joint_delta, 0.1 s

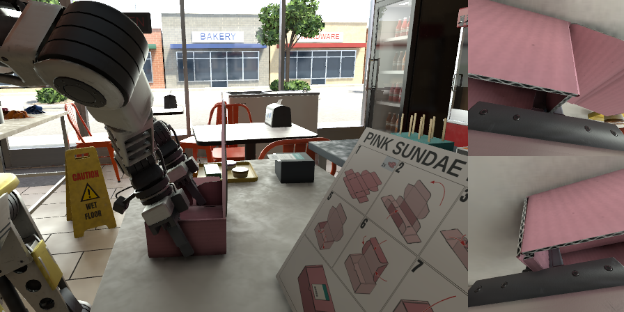R joints 82 24 -125 109 41 -65 116, 409 -106 18, 40 -7 -91, 18 98 0, 10. L joints 51 39 -86 104 27 -65 68, 462 123 23, 50 -8 -86, 17 99 0, 3. Torso joints 450. Base. Camera 385 -688 357, 20 95 -25, 98 -21 -2

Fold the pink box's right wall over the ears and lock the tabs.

R474487489481467499524498 L501501499500507505493497 T498 B500500500
